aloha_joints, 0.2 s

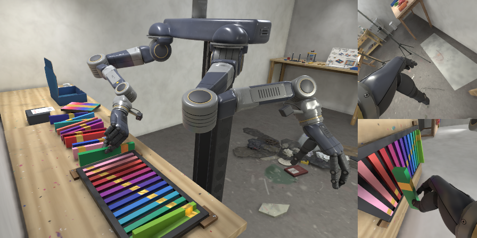R joints 28 73 -110 106 13 -40 9, 484 47 962, 74 0 -68, 0 100 0, 2, tips 15 35 124, 16 59 125, 6 45 63, -10 43 56, -22 42 51. L joints 32 73 92 121 -42 -84 -63, 91 570 999, 4 -4 -100, -4 -100 4, 96, tips 15 12 123, 21 -106 124, 4 -106 125, -13 -107 122, -28 -104 102. Torso joints 636. Base. Camera 730 743 1371, -59 -71 -38, -78 62 3
[0.560, 1.269, 1.606, 2.112, -0.734, -1.458, -1.107, 1.00, 0.015, 0.012, 0.123, 0.021, -0.106, 0.124, 0.004, -0.106, 0.125, -0.013, -0.107, 0.122, -0.028, -0.104, 0.102, 0.481, 1.278, -1.915, 1.853, 0.234, -0.700, 0.155, 0.02, 0.015, 0.035, 0.124, 0.016, 0.059, 0.125, 0.006, 0.045, 0.063, -0.010, 0.043, 0.056, -0.022, 0.042, 0.051, 0.636, 0.000, 0.000, 0.000]

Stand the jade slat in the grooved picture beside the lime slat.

[0.561, 1.269, 1.606, 2.112, -0.735, -1.460, -1.108, 1.00, 0.015, 0.012, 0.123, 0.021, -0.106, 0.124, 0.004, -0.106, 0.125, -0.013, -0.107, 0.122, -0.028, -0.104, 0.102, 0.232, 1.240, -1.825, 1.713, 0.242, -0.793, 0.187, 0.00, 0.016, 0.045, 0.121, 0.017, 0.049, 0.122, 0.006, 0.045, 0.063, -0.010, 0.044, 0.056, -0.022, 0.042, 0.050, 0.636, 0.000, 0.000, 0.000]
